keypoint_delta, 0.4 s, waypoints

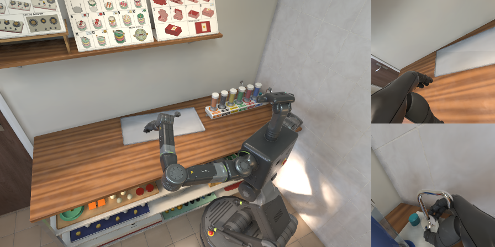R 771 1178 1676, -40 61 69, 83 -8 55, 30, tips 16 24 124, 26 69 126, 6 69 124, -10 43 56, -22 42 50. L -129 954 932, 0 100 0, 69 0 -73, 96, tips 15 12 123, 21 -106 124, 4 -106 125, -13 -107 122, -28 -104 102. Base. Camera 2064, 3 68 74, 100 -4 0

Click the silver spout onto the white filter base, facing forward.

R499515499513502506488504490t503537485i496479493m499482493r500500500l500500500 L500500500 B500500500
